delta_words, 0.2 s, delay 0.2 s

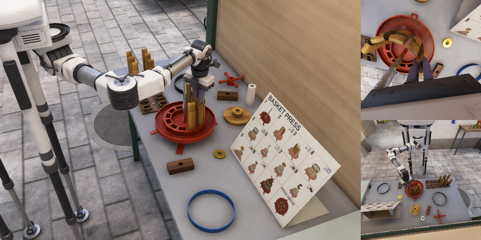R 68 842 1142, 0 100 0, 76 0 -65, 11. Base. Camera 1798, -1 64 77, 100 1 0

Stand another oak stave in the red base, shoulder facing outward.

R down 19 away 1 close 11
